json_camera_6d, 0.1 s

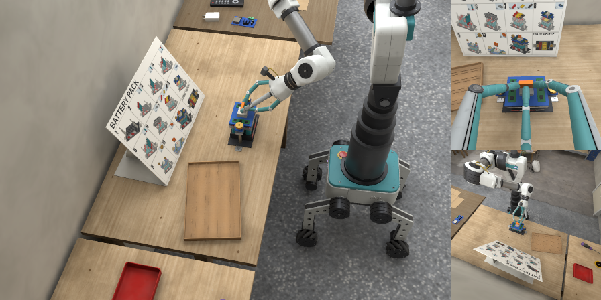R 72 -140 1700, -64 35 69, 57 -38 73, 19, tips 0 -21 198, 19 11 199, 4 -2 195. Base. Camera 2176, -6 -61 -79
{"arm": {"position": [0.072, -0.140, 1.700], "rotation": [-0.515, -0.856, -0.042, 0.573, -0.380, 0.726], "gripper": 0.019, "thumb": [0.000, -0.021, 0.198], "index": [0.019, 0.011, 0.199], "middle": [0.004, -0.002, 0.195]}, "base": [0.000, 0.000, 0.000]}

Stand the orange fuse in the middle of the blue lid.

{"arm": {"position": [0.071, -0.140, 1.705], "rotation": [-0.503, -0.863, 0.036, 0.571, -0.300, 0.764], "gripper": 0.004, "thumb": [0.000, -0.012, 0.196], "index": [0.008, 0.003, 0.195], "middle": [0.007, -0.006, 0.193]}, "base": [0.000, 0.000, 0.000]}
